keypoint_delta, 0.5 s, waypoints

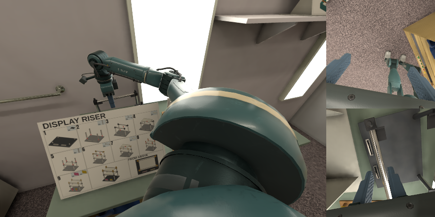R -250 371 510, 0 100 0, -40 0 92, 28. L -495 271 -222, 0 100 0, 44 0 90, 110. Base. Head -64 38. Camera 571, 0 62 78, 100 0 0

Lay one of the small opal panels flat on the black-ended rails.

R500497500 L500500500 B495495498
